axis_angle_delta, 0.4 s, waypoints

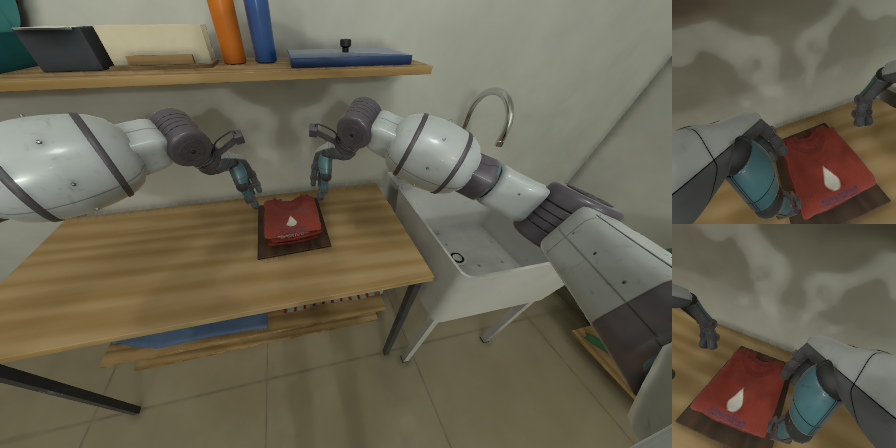R 799 -131 203, -8 30 -95, 99 -4 -10, 65, tips 21 15 153, 30 100 154, 6 100 154. L 810 62 202, -10 -28 -95, -99 4 10, 65, tips 21 -15 153, 30 -100 155, 6 -100 155. Base. Camera 218 -22 592, 71 -20 -68, -27 -96 0

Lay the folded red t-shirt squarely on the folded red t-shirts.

right position: -5.9 -1.2 1.5; rotation: -0.10 -1.00 0.01 3.3; gripper: 6.5; thumb: 0.0 0.0 0.0; index: 0.0 0.1 0.0; middle: 0.0 0.0 0.0
left position: -5.8 1.4 1.5; rotation: -0.09 -0.99 -0.09 3.1; gripper: 6.5; thumb: 0.0 0.0 0.0; index: 0.0 0.0 0.0; middle: 0.0 -0.1 0.0
base: 0.0 0.0 0.0
